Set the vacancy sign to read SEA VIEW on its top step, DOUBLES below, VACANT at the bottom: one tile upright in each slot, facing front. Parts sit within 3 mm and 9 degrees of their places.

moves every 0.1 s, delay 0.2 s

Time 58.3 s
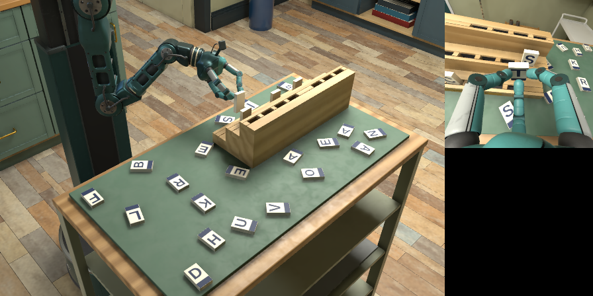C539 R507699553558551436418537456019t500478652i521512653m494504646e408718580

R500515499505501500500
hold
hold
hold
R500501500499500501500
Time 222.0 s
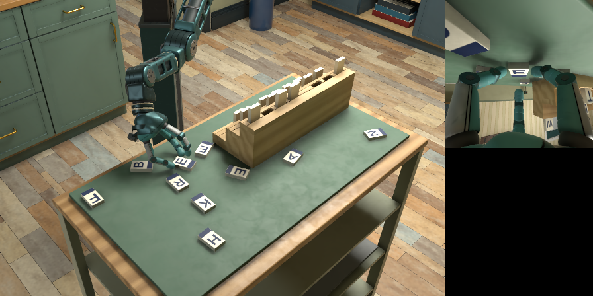C539 R468720512565571473566465566049t500467652i528516653m472516653e466680600

R499499501t500512500i490494499m510494499
Rt500505498i492495496m508495496
Rt500514493i481489489m518490489
Rt500522487i470483480m525485482
Rt500519491i475486485m516491490
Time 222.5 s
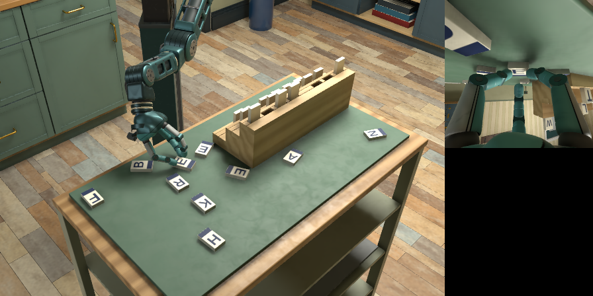C539 R468719512565571473566465566024t500477652i520512653m488507649e466680601

R500499500t500516493i478487488m503498499
R500489500t500515493i479488489m494504506
R502477500499502498500t500511495i484491492m490506508
R510466502497507491500m493504505
R520462506496512483500m496502502
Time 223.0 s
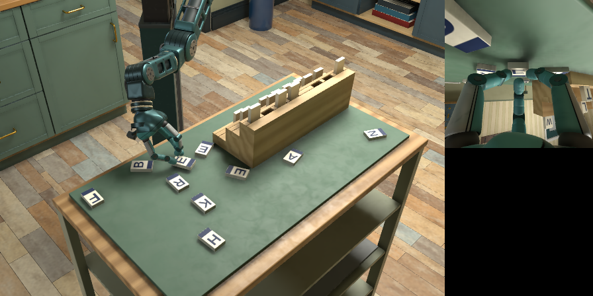C539 R468715512565570472566465566016t500477652i520512653m498501644e466680600

R527462509497516476500t500513495i483490491m501500499
R530464512498518472500t500515493i479488489m504497497
R531468514501519470500t500518492i476486486m507496495
R531470515503518469500t500521490i474485484m508495494
R532472516504517469500t500523488i471483481m508495493
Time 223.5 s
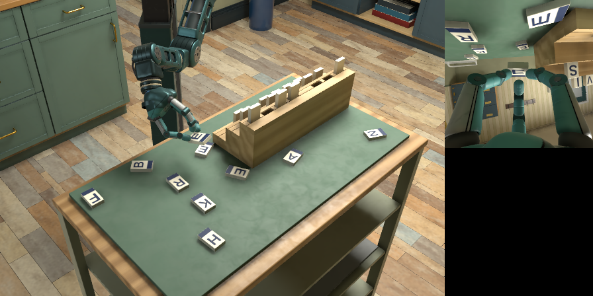C539 R482696516576540449564440548016t500477652i520512653m498501644e469692609

R532474517505515469500t500525486i469482478m508496494
R531475518507514468500m505497497
R531476518509513469500m502499499
R531478518510512470500m500500501
R532480519511510470500
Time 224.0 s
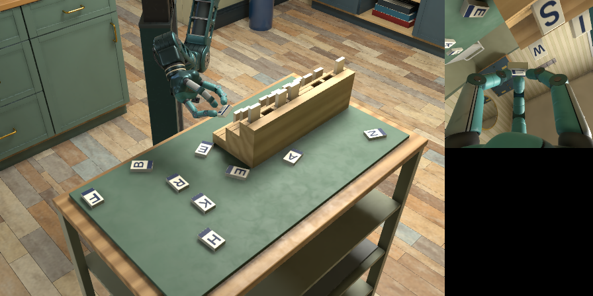C539 R498681525571505430531408525020t500477652i520512653m507496637e477702620

R533482519512509471500
R533484519513508472500t500523488i471483481m497502502
R534486519515507472500t500522489i472484482m496502502
R534489520517507473500t500516493i480488489m490506507
R535490520518506474500t500513495i483490491m489506507
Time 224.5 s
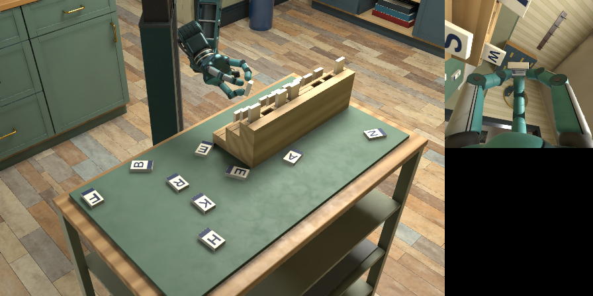C539 R514672535556491418484401500018t500477652i520512653m505497639e485708627

R534492520518505475500m492505506
R534493520519505476500t500516493i480488488m499500500
R535495521521504477500t500518491i477487486m505497496
R536496521522503477500t500521490i474485484m509495494
R535497521522503478500t500524488i472484481m509495493
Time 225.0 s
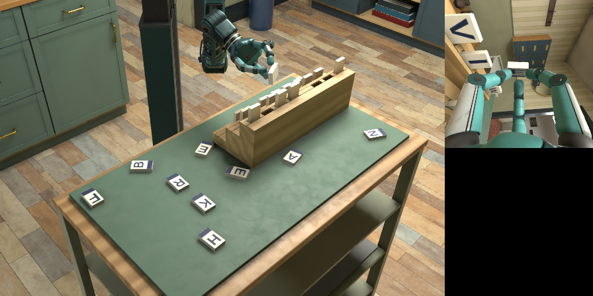C539 R532668545545499410443422473016t500476652i520511652m498501644e494709630

R535497522524503479500t500526486i469482478m508495494
R535498523525503480500m505497496
R535500523526503481500m501499499
R534501524527503482500m499500501
R534502525529504483500
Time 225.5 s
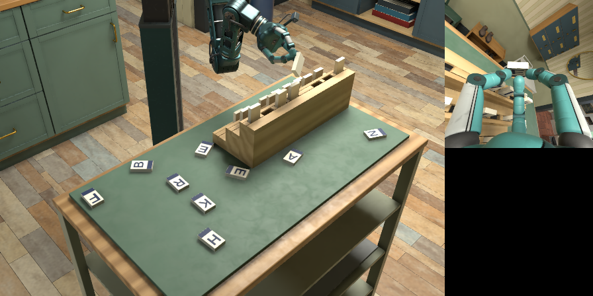C539 R550667557542522412419465452020t500476652i520511652m507496637e503707628

R534503526531504483500
R533506526532504485500
R532509525532504486500
R528512524531505489500
R524516521529505492500
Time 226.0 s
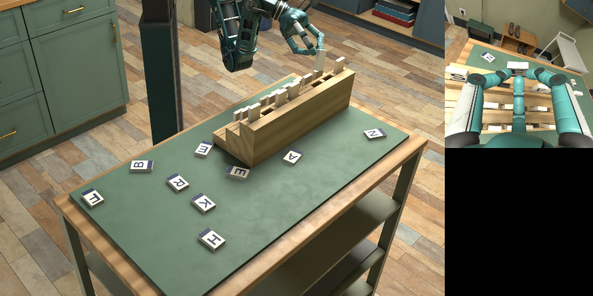C539 R568671571547554430413515454019t500476652i520511652m507496638e514703625

R516519515521503495500
R508522509513501498500t500520490i475486485m495503504
R502515504t500514494i483490491m488507508
Rt500512495i485491492m487507509
R500500500500500500500m491505506
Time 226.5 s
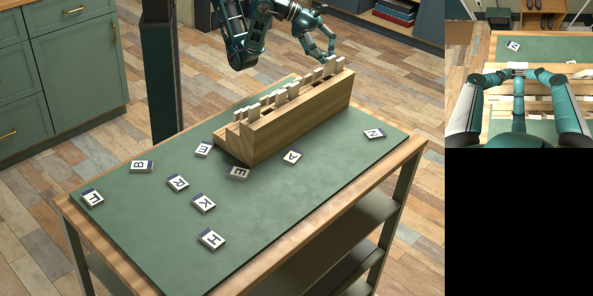C539 R575680579548571448412535467016t500476652i520511653m503499641e516704628

Rm497502502
hold
R500501499
R500503499500499499500
R500505500
R499507500
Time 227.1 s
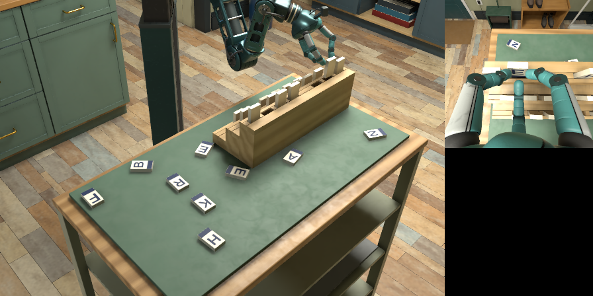C539 R575681578548571448413535467019t500476652i520511653m494503646e515705628

R499508500
R500509500
R500509501
R499508501
hold
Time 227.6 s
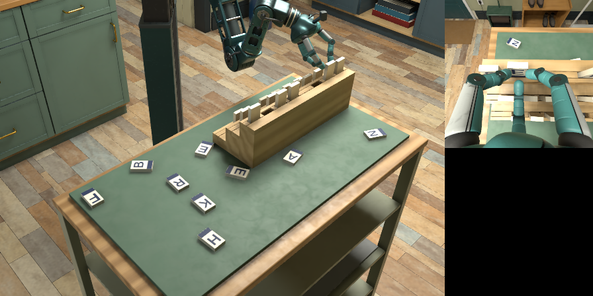C539 R575684578549570449413536466019t500476652i520511653m494503646e513707632

hold
hold
hold
Rt500510495i487493493m498501500
Rt500502498i496498497m490506504
Rt500494500i506503500m480511506
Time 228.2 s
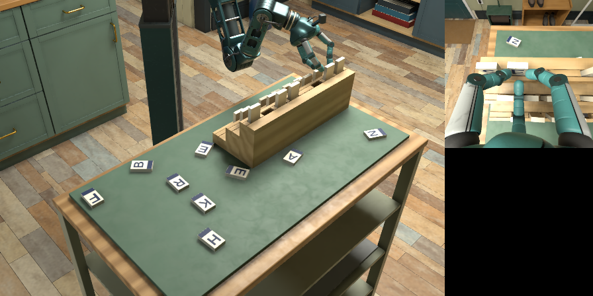C539 R575686579549570449413536466019t500476652i520511652m494503646e512707632

Rt500491500i510506500m479512505
Rt500490501i511506501m484509503
Rt500495500i507504500
Ri502501500
hold
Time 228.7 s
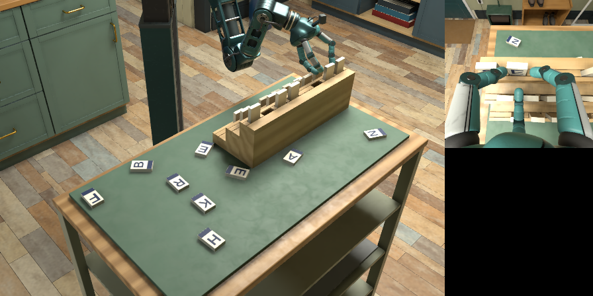C539 R575686579549570449413536466050t500466653i529517652m472516652e512707632

hold
hold
R500500501
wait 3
R494493506499500500500
R488485510496499501500
R488477503486497502500
R493474491476495504500
